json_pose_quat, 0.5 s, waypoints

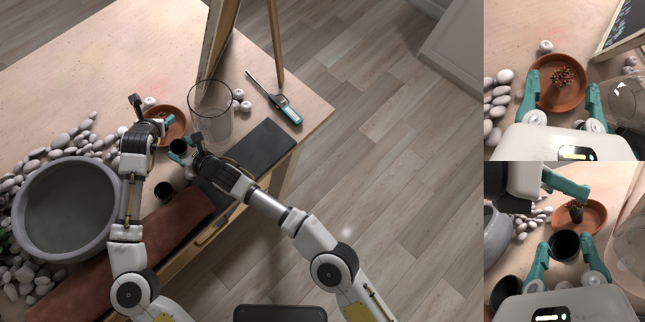R 606 346 77, 59 73 -36, 78 -63 0, 46. L 681 415 107, 75 2 -66, 2 -100 0, 70. Camera 197 164 944, 40 1 -92, 2 -100 0
{"right": {"position": [0.606, 0.346, 0.077], "rotation": [0.244, -0.744, -0.355, -0.511], "gripper": 0.046}, "left": {"position": [0.681, 0.415, 0.107], "rotation": [0.006, -0.911, -0.009, -0.412], "gripper": 0.070}}

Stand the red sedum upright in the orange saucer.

{"right": {"position": [0.514, 0.372, 0.105], "rotation": [0.278, -0.717, -0.404, -0.495], "gripper": 0.037}, "left": {"position": [0.631, 0.414, 0.156], "rotation": [0.005, -0.912, -0.008, -0.411], "gripper": 0.072}}
